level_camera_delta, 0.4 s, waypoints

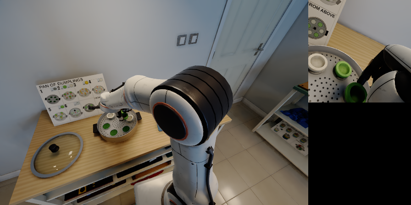R -199 624 519, 2 100 1, 3 -1 100, 29, tips 22 31 177, 21 101 177, 9 62 97, -14 58 86, -30 57 78. Base. Camera 748, 0 70 72, 100 0 0

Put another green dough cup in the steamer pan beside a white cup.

R386509479499465502485t499503499i500497500m500500500r500500500l500499501 B500500500
